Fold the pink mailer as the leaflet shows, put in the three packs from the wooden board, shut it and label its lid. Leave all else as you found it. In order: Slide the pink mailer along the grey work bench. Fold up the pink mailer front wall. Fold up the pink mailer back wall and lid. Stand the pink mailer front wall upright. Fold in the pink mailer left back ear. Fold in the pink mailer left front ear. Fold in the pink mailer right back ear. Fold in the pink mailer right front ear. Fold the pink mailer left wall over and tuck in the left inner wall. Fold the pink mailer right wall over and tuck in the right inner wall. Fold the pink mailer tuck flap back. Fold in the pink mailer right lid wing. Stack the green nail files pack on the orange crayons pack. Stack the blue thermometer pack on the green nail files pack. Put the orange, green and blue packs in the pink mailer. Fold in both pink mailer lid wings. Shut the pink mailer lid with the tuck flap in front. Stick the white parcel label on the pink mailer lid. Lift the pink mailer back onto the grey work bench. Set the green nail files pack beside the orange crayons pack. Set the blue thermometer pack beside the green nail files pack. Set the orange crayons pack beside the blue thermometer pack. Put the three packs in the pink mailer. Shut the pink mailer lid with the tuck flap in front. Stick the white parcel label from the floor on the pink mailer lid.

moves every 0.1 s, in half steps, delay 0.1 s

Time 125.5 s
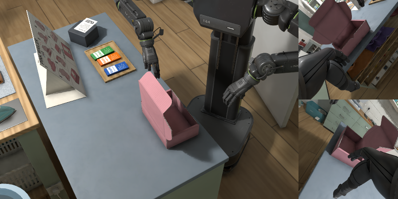C548 R492777542500600501525500403081t512490603i520589604m506589606r492534556l482533550e455730632 L574777494500600500597500526055t513495605i518427605m503427605r489426602l477425592e672728506

hold
hold
hold
hold
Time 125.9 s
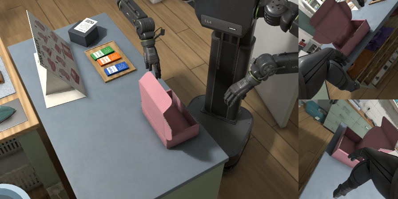C548 R492776542500600501525500403081t512490603i520589604m506589606r492534556l482533550e455730632 L575777494500600500597500526055t513495605i518427605m503427605r489426602l477425592e671728506

hold
hold
hold
hold
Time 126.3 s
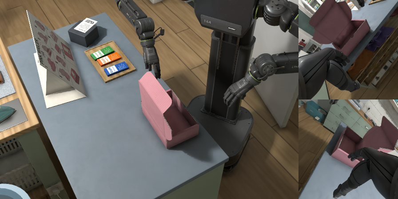C548 R492776542500600501525500403081t512490603i520589604m506589606r492534556l482533550e455730632 L575777494500600500597500526055t513495605i518427605m503427605r489426602l477425592e671728506

hold
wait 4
R494498507t500502501i500499501
R466498533500496500500t500509501i500492501m500494500
R434498562500490500500i500492501m500489500
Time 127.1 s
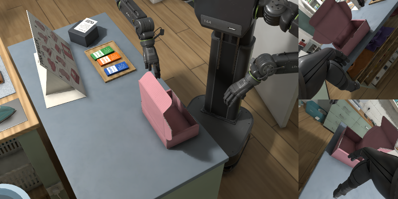C548 R491776543500600501526501403081t512492604i520586605m506588606r492534556l482533550e455729634 L575777494500600500597500526055t513495605i518427605m503427605r489426602l477425592e671728506

R409498585500486500500t500510500m500489499
R399496593498486501500i500496500m500496500
R395496594500486500500t500499500i500498500m500499500
R394496593500486500500t500505501i500491501m500493500r500500498l500500499
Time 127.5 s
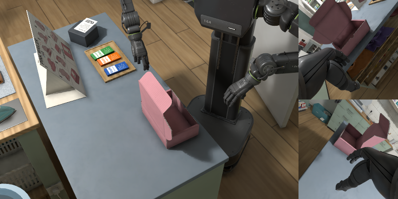C548 R477776556500600500533500406064t513502605i520579605m506579605r492534556l482533550e459720648 L575777494500600500597500526055t513495605i518427605m503427605r489426602l477425592e672728506

R396496592500484500500t500500499i500498500m500498500r500500499l501500500
R397496594500484500500t501509500i500497500m500497500l500500499
R398498596501484502500t501519498i499493500m499493499r500500498l500500498
R398500596501484502500t500497499i500502500m500502500r500500501l500500501e522490528
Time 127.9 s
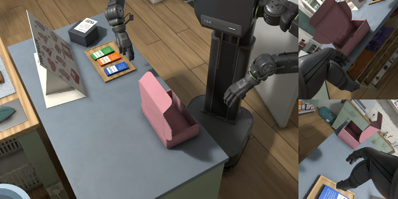C548 R457776574500600500542500409050t513510605i520573606m505573605r492534554l482533549e467709660 L574777494500600500597500526055t513495605i518427605m503427605r489426602l477425592e671728506

R399508593501486502500m500504500l500500501
R401518592500486500500
R402532590500486500500
R404544589500484500500
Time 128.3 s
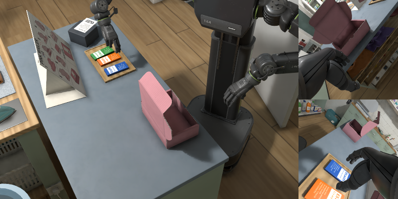C548 R441778588500600499548499412062t513503604i520577606m505577605r492534556l482533550e469709663 L574777494500600500597500526055t513495605i518427605m503427605r489426602l477425592e671728506

R406552588503484501500
R414552583503486501500
R441538559
R471520531
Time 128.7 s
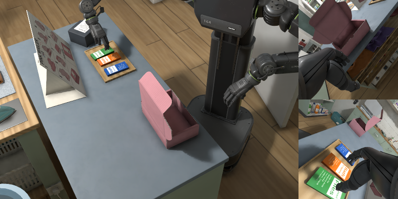C548 R425786602501600499555499417063t513502604i520577606m505577605r492534556l482533550e466713659 L574777494500600500597500526055t513495605i518427605m503427605r489426602l477425592e671728506

hold
hold
R503500501501498502500
hold
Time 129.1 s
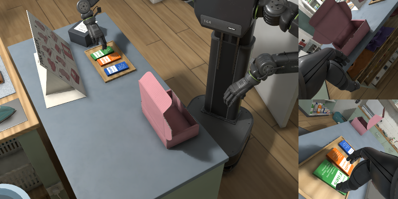C548 R423787604500600500556500417063t513502604i520577606m505577605r492534556l482533550e465715658 L574777494500600500597500526055t513495605i518427605m503427605r489426602l477425592e671728506

hold
hold
R515530516
R527560530
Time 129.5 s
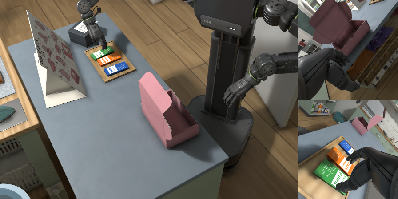C548 R423789605500600500557500418063t513502604i520577606m505577605r492534556l482533550e465715658 L574777494500600500597500526055t513495605i518427605m503427605r489426602l477425592e671728506

R525570531
R516558519
R505540509
R502526506
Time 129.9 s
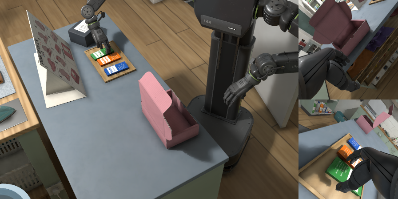C548 R426799609500600500557500418063t513502604i520577606m505577605r492534556l482533550e465716658 L574777494500600500597500526055t513495605i518427605m503427605r489426602l477425592e671728506

hold
R501504504
hold
hold
R502502499t500504500i500499499m500497500
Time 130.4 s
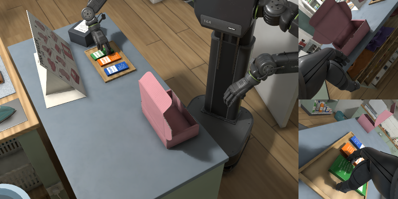C548 R426801609500600500557500418063t513502604i520577606m505577605r492534556l482533550e464717657 L574777494500600500597500526055t513495605i518427605m503427605r489426602l477425592e671728506

R502504499t500506500i500497499m500495500
Ri500496500m500495500
Rt500505500i500494500m500495500
Rt500505500i500494500m500495500
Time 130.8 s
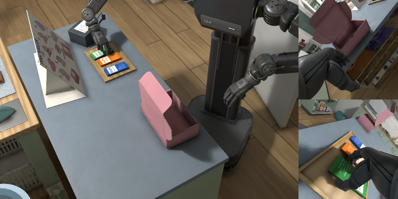C548 R426802609500600500557500418052t513507604i520572605m505571605r492534556l482533550e464717656 L574777494500600500597500526055t513495605i518427605m503427605r489426602l477425592e671728506

Rt500505500i500495500m500495500
Rt500501500i500499500m500499500
Rt500508500i500497500m500497500r500500499l500500499
Rt501515499i499494500m500494499r500500497l500500498
R501498502500498500500t501520497i499491499m500492498l501500498
R503488501m500491498r500500497l501500498
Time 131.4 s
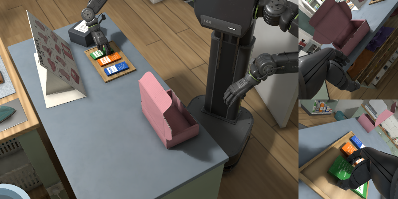C548 R426802609500600500557500418047t513510605i520570605m505570605r492534554l482533549e464717656 L574777494500600500597500526055t513495605i518427605m503427605r489426602l477425592e671728506

R503478501t501519497i500489499m500490498l501500498
R503470501r500500498l500500498
R504468499r500500498l500500498
R515458483500504500500i499490499m499490498r500500498l500500498
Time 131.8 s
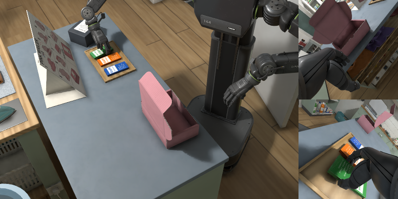C548 R426799609500600500558500418046t513510604i520569605m506569605r492534552l483533547e464716657 L574777494500600500597500526055t513495605i518427605m503427605r489426602l477425592e671728506

R531452464500508500500
R548462443500512500500r499500498l500501498
R560482429500512500500
R555506438500510500500
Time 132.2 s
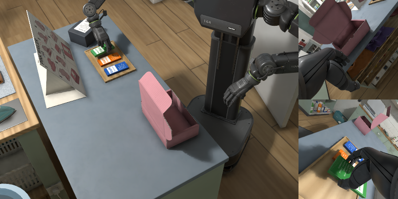C548 R431792603499600500554501416046t513510604i520569605m505569605r492533549l482534544e467712660 L574777494500600500597500526055t513495605i518427605m503427605r489426602l477425592e671728506

R541524456499508498500r500501499l500501499
R521532477
R510532492
R504522499
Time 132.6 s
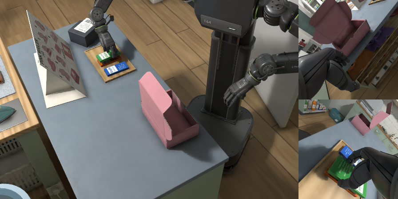C548 R437796595500600500550500413046t513510604i520569605m505569605r492534548l482535543e466714659 L574777494500600500597500526055t513495605i518427605m503427605r489426602l477425592e671728506

Rr500501499
hold
R503500501
hold
hold
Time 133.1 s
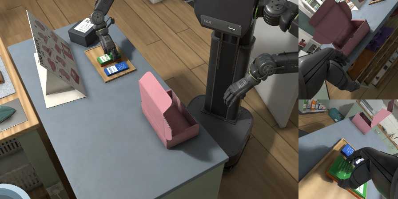C548 R438798595500600500550500413046t513510604i520569605m505569605r492535547l482535543e465714658 L574777494500600500597500526055t513495605i518427605m503427605r489426602l477425592e671728506

R501500502t500509499i500495500m500495499
R501502502t500499500i500499500m500499500
Ri500501500m500501500
R503500501t500499500i500502500m500502500
Rt500499500i500503500m500503500
R503494501t500498500i500503500m500503500
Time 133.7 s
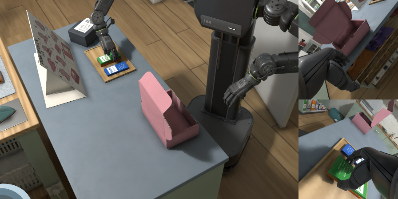C548 R437799595500600500550500413051t513507604i520571605m505571605r492535547l482535543e465714658 L574777494500600500597500526055t513495605i518427605m503427605r489426602l477425592e671728506

R503472501t500495500i500505500m500505500r500499503l500500502
R504448494l500499503
R514440464501504502500t500497500m500502500r500499506l500498505
R524446429500506500500
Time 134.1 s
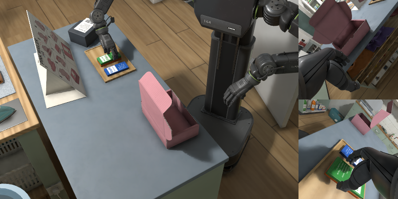C548 R438794594500600500550500413060t512503604i520576605m505576605r492534550l482534545e467712660 L574777494500600500597500526055t513495605i518427605m503427605r489426602l477425592e671728506

R535464396500508500500l500500503
R537478385498508501500r500500502l501500501
R529490414498506501500r500500502l501500501
R517494455l500500501
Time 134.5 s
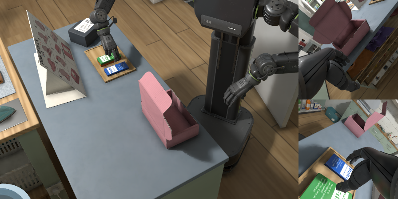C548 R443788578500600501546501411061t512502604i520576605m505576605r492534554l482533549e463715655 L574777494500600500597500526055t513495605i518427605m503427605r489426602l477425592e671728506

Rl500500501
hold
hold
hold
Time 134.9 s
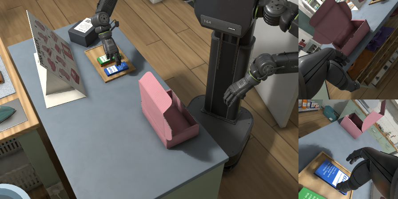C548 R444787574500600500545500411061t512502604i520576605m505576605r492534555l482533550e463716654 L574777494500600500597500526055t513495605i518427605m503427605r489426602l477425592e671728506

R500536500
R500568500
R500580500
R500566500
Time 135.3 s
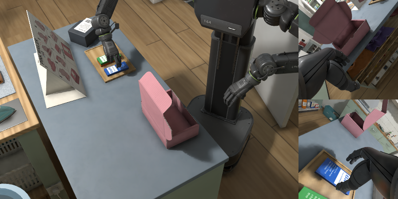C548 R444794574500600500545500411061t512502604i520576605m505576605r492534555l482533550e461719652 L575777494500600500597500526055t513495605i518427605m503427605r489426602l477425592e671728506

R503540501
R503518501
hold
hold
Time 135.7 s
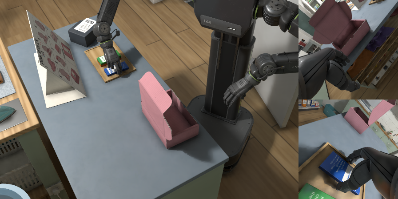C548 R444801574500600500545500411061t512502604i520576605m505576605r492534555l482533550e460721650 L574777494500600500597500526055t513495605i518427605m503427605r489426602l477425592e671728506

hold
R501500502t500503500i500497500m500497500
R501502502t500505500i500495500m500495500
Rt500505500i500495500m500495500
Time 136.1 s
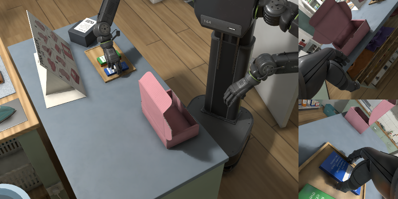C548 R444802574500600500545500411056t513505604i520573605m505573605r492534555l482533550e460721650 L574777494500600500597500526055t513495605i518427605m503427605r489426602l477425592e671728506

Rt500505500i500495500m500495500
Rt500505500i500495500m500495500
Rt500499500i500495500m500495500
Rt500504500i500498500m500499500
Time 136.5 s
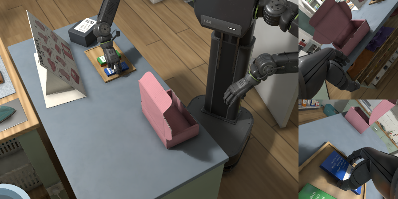C548 R444802574500600500545500411049t513507604i520569605m505569605r492534555l482533550e460721650 L574777494500600500597500526055t513495605i518427605m503427605r489426602l477425592e671728506

Rt501513499i499496500m500497499r500500498l500500499
Rt501521498i499494500m500494499l500500498
R503496501i499492499m500492498r500500497l501500498
R503480501t501519497i499489499m500490498l501500498
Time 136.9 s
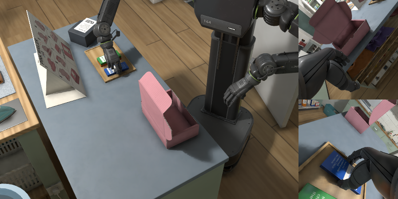C548 R444802574500600500545500411047t513510604i520569606m505569605r492534553l482533548e460721650 L574777494500600500597500526055t513495605i518427605m503427605r489426602l477425592e671728506

R500460504r500500498l501500498
R491442521500498500500r500500498l500500498
R478434543500496500500r500500498l500500498
R463446570500494500500
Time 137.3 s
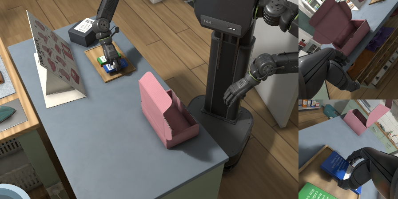C548 R442794577500600500546500411046t513509604i520568605m506569605r492534551l482533546e462717653 L574777494500600500597500526055t513495605i518427605m503427605r489426602l477425592e671728506

R452466587500492500500m499490498r500500498l500501498
R455494582500492500500
R464514563
R478528538r500501499l500501499
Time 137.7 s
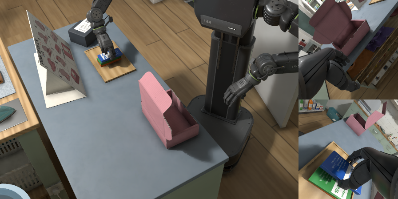C548 R435791590500600500549500413046t513509604i520568605m505568605r492533549l482534544e465714657 L574777494500600500597500526055t513495605i518427605m503427605r489426602l477425592e671728506

R492530518502498499500
R498522507
hold
Rr499501499
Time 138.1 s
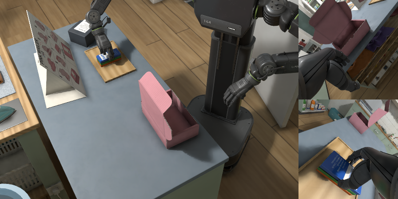C548 R433795592500600500550500414046t513509604i520568605m505568605r492534548l482535543e464715656 L574777494500600500597500526055t513495605i518427605m503427605r489426602l477425592e671728506

hold
R503498501
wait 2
R503500501t500515498i500493499m500493498r500501500
Rt500505500i500497500m500498500
Rt500499500i500501500m500501500r500499500
Rt500499500i500501500m500501500r500499500
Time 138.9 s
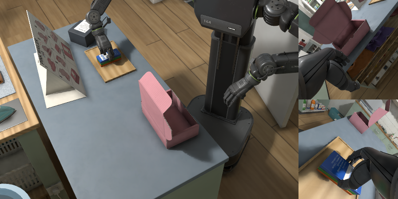C548 R433795592500600500550500414050t512507604i520570605m505570605r491535547l482535543e464715656 L574777494500600500597500526055t513495605i518427605m503427605r489426602l477425592e671728506

Rt500499500i500502500m500502500
R503502501t500498500i500502500m500502500
R503512501t500495500i500506500m500505500r500500501l500500501
R503524501t500493500i500507500m500507500l500499503
R501534502i500506500m500506500r500499505
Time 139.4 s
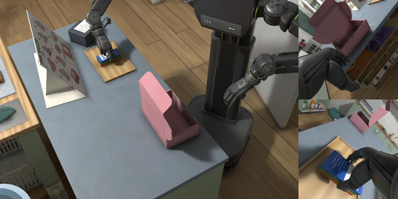C548 R433797592500600500550500414060t512503604i520575606m505575605r491535548l482535544e464716656 L574777494500600500597500526055t513495605i518427605m503427605r489426602l477425592e671728506

R501536502t500497500r500499504l501499504
R500526500l500500503
R503512501r500500502
Rr500500502l500500501
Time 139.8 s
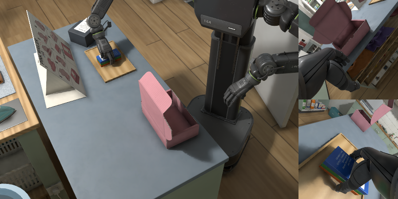C548 R433801592500600500550500414066t512500604i520578606m505578605r492533552l482534548e463717654 L575777494500600500597500526055t513495605i518427605m503427605r489426602l477425592e671728506

Rr500500503l500500501
Rr500500503
Rr500500504
Rt500505500i500496500m500495500r500501503l501499501
R503510501
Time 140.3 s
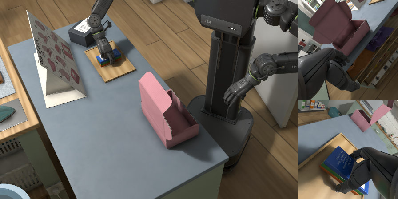C548 R433801592499600499550499413066t512500604i520578606m505578605r492532554l482534549e463717654 L575777494500600500597500526055t513495605i518427605m503427605r489426602l477425592e671728506

Rt500505500i500496500m500495500r500502501
Rt500505500i500496500m500495500
Rt500505500i500496500m500495500
Rt500505500i500496500m500495500
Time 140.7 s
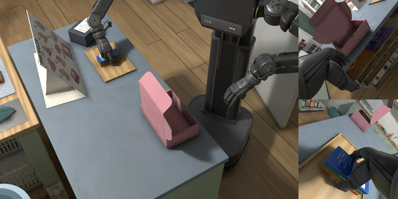C548 R433801592499600499550499413053t512506604i520573606m505571605r492533554l482533550e463717654 L575777494500600500597500526055t513495605i518427605m503427605r489426602l477425592e671728506

Rt500505500i500496500m500495500
Rt500499500i500495500m501500500
Rt500501500i500500499m500499500
Rt501508500i500498500m500496499
R501500502t501516499i499494500m500492499r499501499l500500498
R501484502t501520498i499491500m500490498r499500498
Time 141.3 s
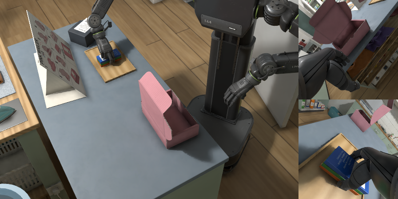C548 R433801592499600499550499413048t513509605i520569605m505569605r492533553l482533549e463717654 L575777494500600500597500526055t513495605i518427605m503427605r489426602l477425592e671728506

R501458502r500500498
R503432501t501519497i500491499m499490498r500500498l501500498
R504414500r500500498e516478526
R504408500r500500498l501501498
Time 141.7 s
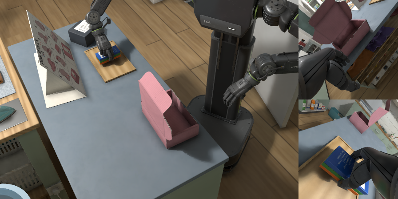C548 R433792592500600500550500414047t513509605i520569606m505569605r492533551l483533547e465714657 L574777494500600500597500526055t513495605i518427605m503427605r489426602l477425592e671728506

R503424501
R501454502i499491499r500500498l500500498
hold
hold
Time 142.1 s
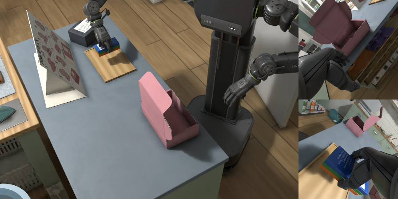C548 R433783592500600500550500414047t513509605i520569605m505569605r492533549l482533545e467712660 L574777494500600500597500526055t513495605i518427605m503427605r489426602l477425592e671728506

hold
hold
Rr500501499l500501499 B500503497
B499511488
B499523474
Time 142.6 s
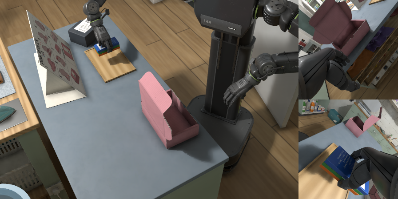C548 R434783593500600500550500413047t513509605i520569605m505569605r492534548l482534544e469712661 L574777494500600500597500525055t513495605i518427605m503427605r489426602l477425592e672728504

B499534461
Rt500519497r499501499l500501499 B500545450
R507494497 B500553441
B500559434
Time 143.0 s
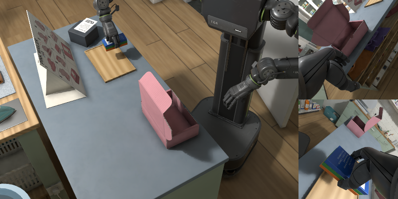C548 R448783604500600500538500408047t512509605i520569605m505569605r492535547l482535543e495712667 L575777488500600500599500513055t513495605i518427605m503427605r489426602l477425592e672727483

B500563429
B501565427
B501563429
B500560433
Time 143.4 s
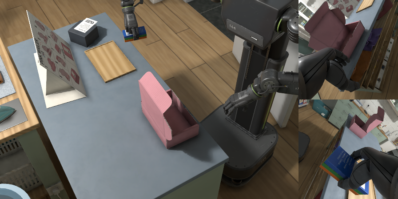C548 R474783618500600500517500402047t512509605i520569605m505569605r491535547l482535543e533712670 L573777477500600500600500491055t513495605i518427605m503427605r489426602l477425592e667728451

B500554439
B500546447
B499537458
B499526471
